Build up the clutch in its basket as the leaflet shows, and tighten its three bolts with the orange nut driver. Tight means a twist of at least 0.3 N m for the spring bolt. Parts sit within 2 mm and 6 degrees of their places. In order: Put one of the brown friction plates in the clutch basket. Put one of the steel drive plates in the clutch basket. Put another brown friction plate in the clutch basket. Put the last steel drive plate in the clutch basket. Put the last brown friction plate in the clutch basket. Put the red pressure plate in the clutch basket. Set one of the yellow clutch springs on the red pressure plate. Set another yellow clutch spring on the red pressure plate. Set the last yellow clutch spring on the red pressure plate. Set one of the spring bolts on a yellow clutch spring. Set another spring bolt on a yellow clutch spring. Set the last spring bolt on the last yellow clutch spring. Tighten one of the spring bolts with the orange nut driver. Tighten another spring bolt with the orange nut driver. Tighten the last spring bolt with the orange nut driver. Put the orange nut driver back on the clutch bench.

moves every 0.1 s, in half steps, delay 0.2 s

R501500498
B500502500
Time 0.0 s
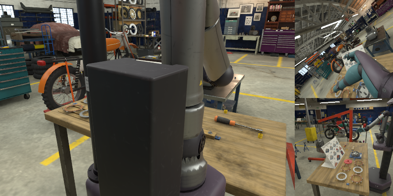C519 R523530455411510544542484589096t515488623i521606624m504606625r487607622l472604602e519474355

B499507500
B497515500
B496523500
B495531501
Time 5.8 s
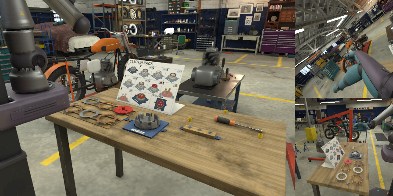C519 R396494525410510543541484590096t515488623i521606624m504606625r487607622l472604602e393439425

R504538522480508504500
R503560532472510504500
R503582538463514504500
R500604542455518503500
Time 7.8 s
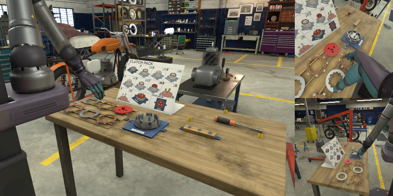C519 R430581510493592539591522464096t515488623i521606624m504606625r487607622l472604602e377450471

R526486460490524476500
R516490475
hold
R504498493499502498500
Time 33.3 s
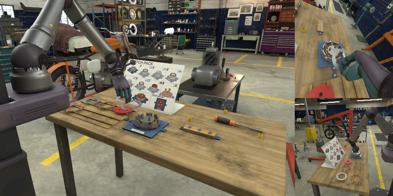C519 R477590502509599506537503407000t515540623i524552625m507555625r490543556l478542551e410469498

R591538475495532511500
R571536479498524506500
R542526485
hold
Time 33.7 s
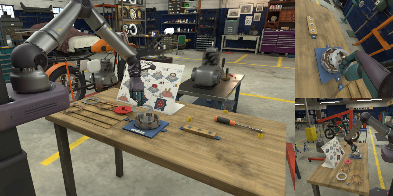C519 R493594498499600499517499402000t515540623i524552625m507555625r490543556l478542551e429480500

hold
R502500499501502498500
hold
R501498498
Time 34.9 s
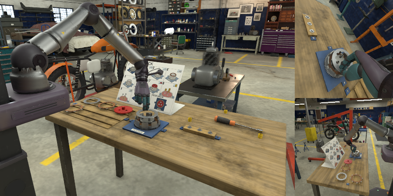C519 R498598496498600499511499401000t515540623i524552625m507555625r490543556l478542551e434485500

R501512498
R499512496504500501500
R499512496508500502500
R499512496510500503500
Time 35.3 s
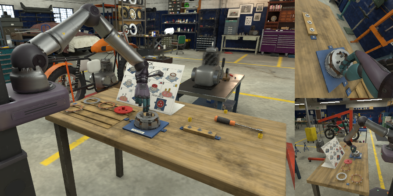C519 R498601496498600499511499401000t515540623i524552625m507555625r490543556l478542551e435487501

R501512496510500503500
R499512496510500503500
R499512496512500503500
R499512496512500503500
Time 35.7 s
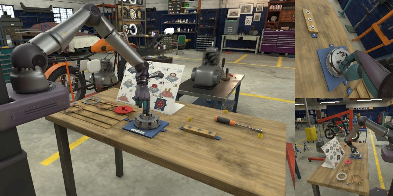C519 R498603496496600504511504401000t515540623i524552625m507555625r490543556l478542551e437486500

R501510496510500503500
hold
hold
hold
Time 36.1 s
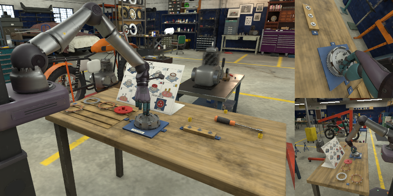C519 R498605496495599510511510401000t514540623i524552625m507555625r490543556l478542551e439485498

hold
Rt503514494i498495497m499494496
Rt502505498i500502499m499500498r500499502l500499501
Rt501494501i501509501m500506500r500498507l501498504
Rt501490502i501511501m500508501r500498509l501498505
Rt501488502i501512501m500508501
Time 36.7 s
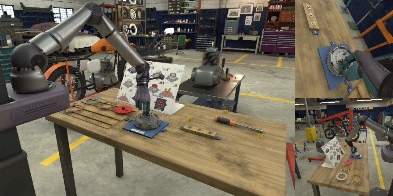C519 R498605496495599510511511401000t514540623i523552624m506556624r490542556l478542551e439485498

Rt500489502i500513502m500507502r500500504
Rt500496500i500512502m500506501l500500502
R503502488t500501500i501512502m500506501
Ri502510501l500500502
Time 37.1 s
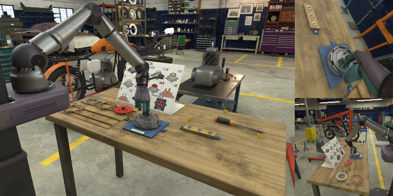C519 R498605497495599510511511401015t515529624i523558624m506562625r490540565l479540556e438485498

R501498490t500501500i502507501
R500490492m499506502
R500476494i502503501l500499501
R500462494i502500501m499506502
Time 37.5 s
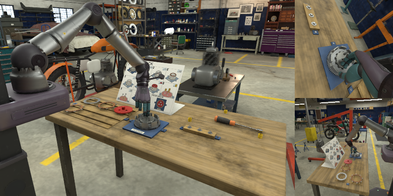C519 R498605496495599510511511401020t515530624i523568625m507562624r490540566l478540558e439485498

R500446494i501498500
R499442496i501496500
R501450498i500496499m500497499l501500500
R501466498i499496499m501495499
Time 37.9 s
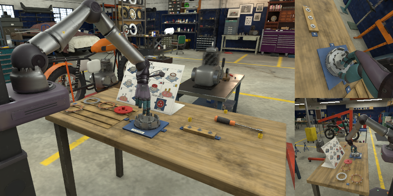C519 R498600496494599510511511401024t515530624i525569626m506568626r490540566l478539559e438482496

Re501488490
Ri499498500
R499496498
hold
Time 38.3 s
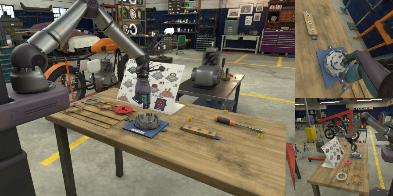C519 R498594496494599510511511401020t515530624i524565625m506564626r490540566l479539559e436478495

hold
hold
Rt500499500i500502500m500499499
Rt499490502i499512503m499492494
Rt500476502i498527502m498481477
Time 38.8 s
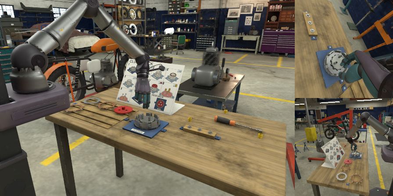C519 R498593496494599510511511401019t515530624i524564626m507564626r490540566l479539559e436477494

Rt500465500i494534499m499483462
Rt501469497i495529496m500491461
Ri495516496m500500476
Rt500492498i496506498m501498491
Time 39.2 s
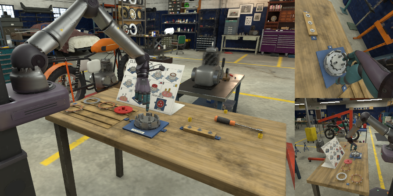C519 R498593496494599510511511401054t515501626i520596627m505544593r490540566l479539559e436477494

Rt500497499m501499495
Ri499500500
R493496504500496500500t500512501i500489501
R477490516501492498500t500515501i500488501
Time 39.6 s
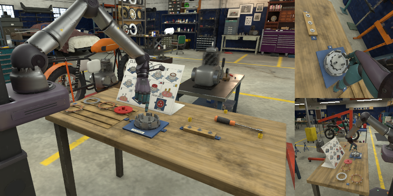C519 R498593496494599510511511401071t515488623i515605624m506543576r490540566l479539559e436477494

R450484535502484494500t500514498i500487499
R416482559505474485500t500510493i500487489
R387486579508464473500t501512485i501486482
R366496592515456463500t501510485i501490485
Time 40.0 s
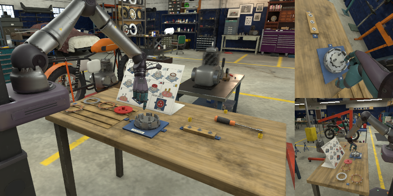C519 R494592499496599510516511402047t515504623i515590624m506543574r490540566l479539559e433476494

R355506597520454460500t501511489i501491493
R352516600521452463500t501511495i501490499
R353524603514452475500t500508499i500495500e355510518
R357532604498450491500t500502500i501495500
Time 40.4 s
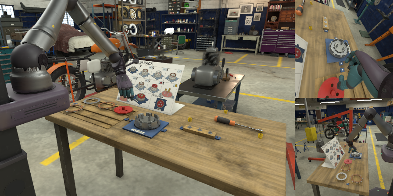C519 R474592515511598518541512409025t517518607i516574608m506543574r490540566l479539559e411470498

R360538607481450507500
R364544608468450516500t500499500
R366546606461452518500t500503500
R367546603464454515500
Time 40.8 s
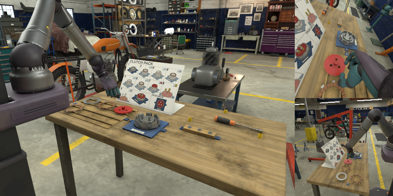C519 R452597532511597520564509424018t517523607i517567608m506543574r490540566l479539559e392473502

R382540588472460510500t500500499i500499499
R407530568482468505500t500503498i500495498m500500499r500500498l500500499e472552523
R437520544491478502500t500501500i500499500m499500500r500500499l500501500e481534515
Rt501504499i501497499m500500498r500500498l500500499
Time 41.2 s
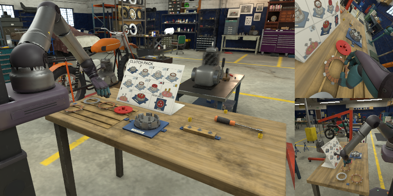C519 R432604548501600502580501440015t517525606i518566607m506543574r490540566l479539559e386483508

Rt501501501i500502501m500500501r500500501l500500501
hold
Rt500499501
hold
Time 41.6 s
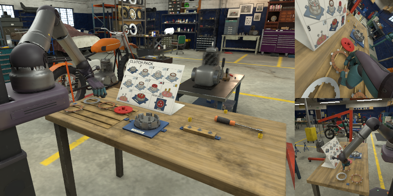C519 R426606552500600500584500446011t518528606i518565607m506543574r490540565l479539559e384487510

hold
R501504498
R501512498
R501526498500498500500
R501536496
R501538496
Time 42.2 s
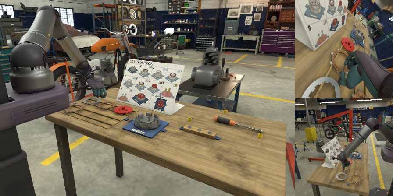C519 R426607553500600500585500447012t518527607i518566608m506543575r490540566l479539560e384488510

R499538496
R499532498
R499526498
R501518498
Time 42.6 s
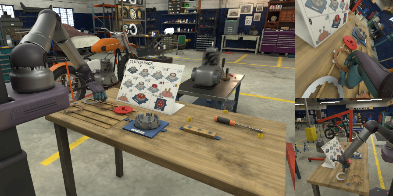C519 R426613553500600500585500447012t518527607i518566608m506543575r490540566l479539560e384492512

R501512498
hold
hold
hold
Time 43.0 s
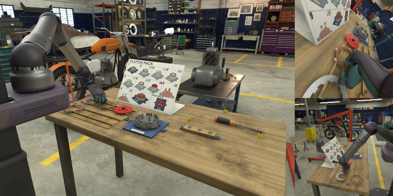C519 R426616553500600500585500447012t518527607i518566608m506543575r490540566l479539560e383495513

Rt500505500i500495500
hold
Ri500495500
Rt500499500i500499500
Rt500500499i500498499m500500499r500500499l500500499
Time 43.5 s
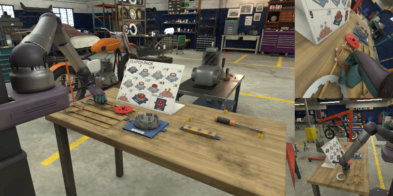C519 R426617553500600500585500447008t517530607i518563608m506543575r490540566l479539560e383495513

Rt500503498i501496498m500500497r500500497l500500497
Rt500505497i501495497l501500497
Rm500500497r500500497
Rt501506498i501493497m500500497r500500497l501501498
Rt501503500i501496499m500500497l500500498
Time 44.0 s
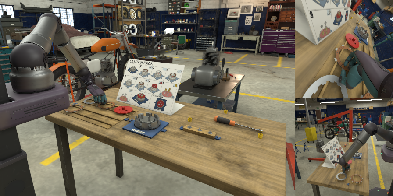C519 R426617553500600500585500447006t517531606i518562607m506543572r490540563l479539557e383495513

Rm500500497r500500497l500500498
Rm500500497r500501498l500501498
hold
hold
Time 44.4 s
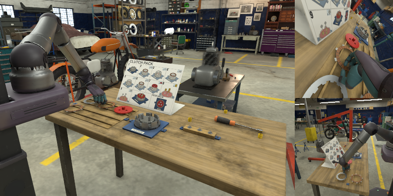C519 R426617553500600500585500447006t518531606i518562608m506543568r490540560l479540555e383495513

R501498498
R501494498
R501488498
R501482496
R501474496
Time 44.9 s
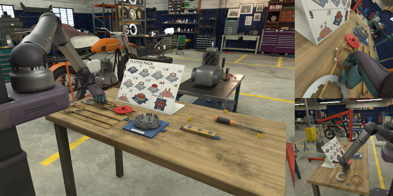C519 R426617553500600500585500447006t518531607i518561608m506543566r490541559l479541554e383495513

R501466496
R501456498
R501452498
R499458498
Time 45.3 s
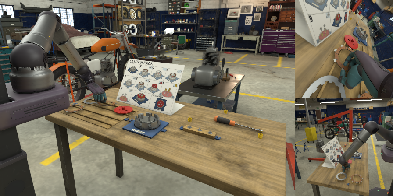C519 R426613553500600500585500447006t518531607i518561608m506543566r490541559l479541554e383493512

R499468498
R499480496
hold
hold
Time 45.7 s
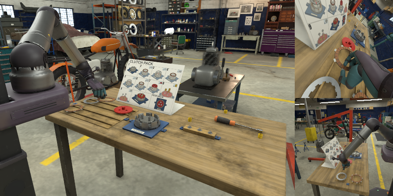C519 R426607553500600500585500447006t518531607i518561608m506543566r490541559l479541554e383488510

hold
hold
R517496486502504501500
R533490474504510499500
R560482453509520497500
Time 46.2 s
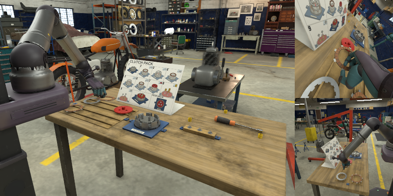C519 R426606552500600500585500447006t518531607i518561608m506543566r490541559l479541554e383487510

R579474436516526494500
R594468423523530492500e528450475
R597466418528530490500
R597462418533532487500
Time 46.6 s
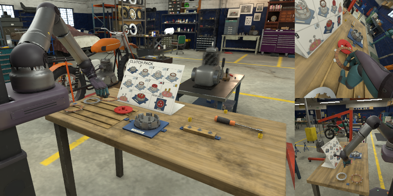C519 R433604547502600504580501440006t518531607i518561608m506543566r490541559l479541554e385483508

R597462418534532485500
R597462418529532486500
R599464419525532486500
R603468420513534491500
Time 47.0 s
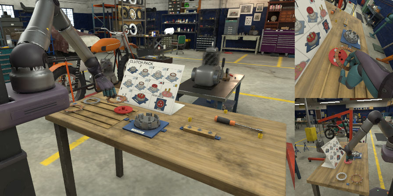C519 R449598535510598520569507428006t518531607i518561608m506543566r490541559l479541554e388475503

R608472417501534498500e569486493
R612478416488536507500t500505498i501494497m500501500e597492495
R617482416480536513500i501493497m500501499r499501499l500500499
R616490418478536517500
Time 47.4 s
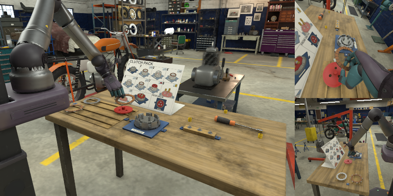C519 R465593523519595526556511418006t518531607i518561608m506543566r490541559l479541554e394471501

R614502419478536518500t501506497i501492496m500501498r500501498l500501498
R604528422485534514500
R594552430491530510500
R573562442494524505500t500506497m500500498r500501498
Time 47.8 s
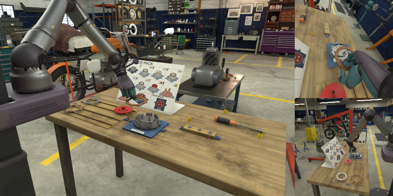C519 R483592509515598512538505408007t518531607i518561608m506545565r490542558l478541552e412473501

R552556457498516501500
R530536476
R514518487
hold
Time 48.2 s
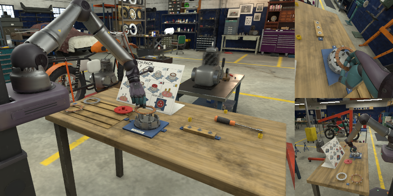C519 R496600499512599505524502403007t518531607i518561608m506545563r490543556l478542551e425482503

R501502496
hold
hold
hold
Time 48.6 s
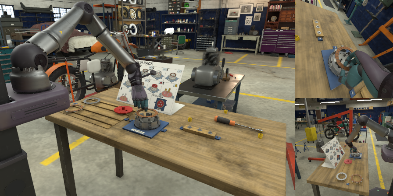C519 R498603498513599505522502403007t518531607i518561608m506545562r490543556l478542551e427484503

R499502498
R499506498
R499510498
R501512498501498502500
R501514496
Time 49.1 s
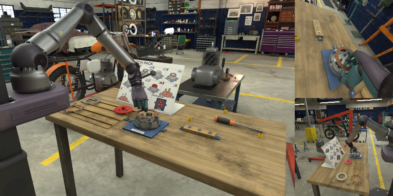C519 R498603498513599505522502403007t518531607i518561608m506545562r490543556l478542551e427485503

R501514496
R499514496
R499514498
R499514498
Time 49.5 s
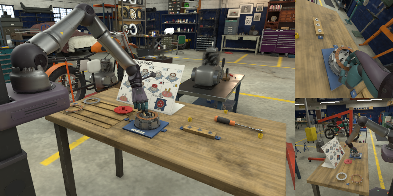C519 R498606497511599506523503403007t518531607i518561608m506545562r490543556l478542551e428486504

R499514498
R499512498
R501512498
hold
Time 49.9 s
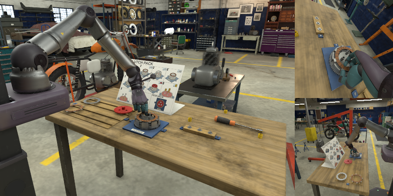C519 R497608497511599506523503403007t518531607i518561608m506545562r490543556l478542551e429488504

hold
hold
hold
Rt500505498i501495498
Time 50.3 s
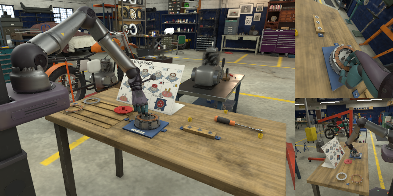C519 R498609498511599506523503403007t518531607i518561608m506545562r490543556l478542551e429489505

Rt500502499i500498499
Rt500499500i500501500
Rt500496501i500503500
Rt500494501i500505500
Rt499492501i498509500m500499505r500498504l501498502
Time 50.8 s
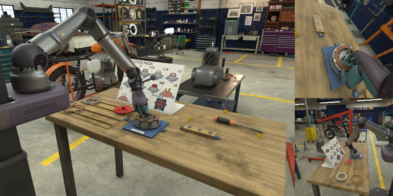C519 R498609498511599506523503403007t518531607i518561608m506545562r490543556l478542551e429489505

Rt499495500m500498507r500499504l500499503
Rt499498498i499504500m500498508r500498507l500498506
Rm500500506
Rm500501504r500500503l500500503
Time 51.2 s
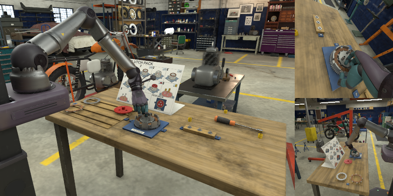C519 R498609497511599506523503403019t517523608i517570608m506544567r490541559l479540553e429489505

Rm500501503r500500502l500500502
R499496498r500500502
R499492496m500500502
R499484496m500501502r500500501l501500501
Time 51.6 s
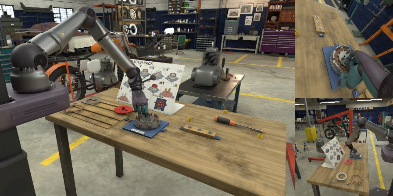C519 R498609498511599506523503403019t517523606i517570608m506543573r490541564l478540558e429489505

R499472496
R499458496e496470484
R501446498e493462481
R501440498m500500499e492458479
